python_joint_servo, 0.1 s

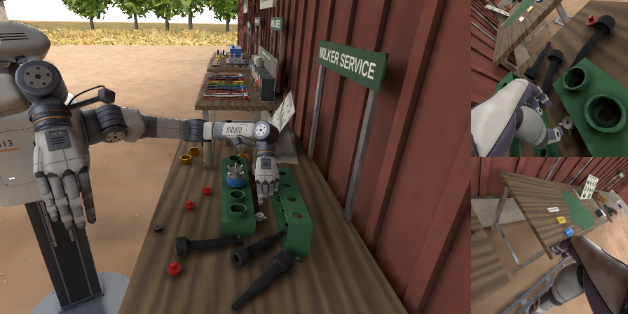R joints 114 6 -82 91 -103 97 -96, 508 91 329, 0 0 -100, 100 0 0, 96, tips 15 -12 123, 21 106 124, 4 106 125, -13 107 122, -28 104 102. L joints -36 68 52 86 101 -80 -56, 375 612 90, 1 0 -100, -83 56 0, 25, tips 15 -19 125, 15 -75 125, 6 -44 74, -10 -41 66, -21 -39 60. Torso joints 586. Base. Camera 1042 86 641, -76 48 -43, 53 85 1
right.servo_j([1.983, 0.098, -1.429, 1.589, -1.803, 1.690, -1.681])
right.gripper.move(0.096)
right.move_thumb(0.015, -0.012, 0.123)
right.move_index(0.021, 0.106, 0.124)
right.move_middle(0.004, 0.106, 0.125)
right.move_ring(-0.013, 0.107, 0.122)
right.move_little(-0.028, 0.104, 0.102)
left.servo_j([-0.630, 1.180, 0.909, 1.493, 1.767, -1.401, -0.973])
left.gripper.move(0.025)
left.move_thumb(0.015, -0.019, 0.125)
left.move_index(0.015, -0.075, 0.125)
left.move_middle(0.006, -0.044, 0.074)
left.move_ring(-0.010, -0.041, 0.066)
left.move_little(-0.021, -0.039, 0.060)
torso.move(0.586)
base.move(0.000, 0.000, 0.000)

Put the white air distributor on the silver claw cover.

left.servo_j([-0.627, 1.174, 0.893, 1.490, 1.764, -1.388, -0.982])
left.move_index(0.015, -0.074, 0.126)
left.move_ring(-0.010, -0.041, 0.065)
left.move_little(-0.021, -0.040, 0.060)
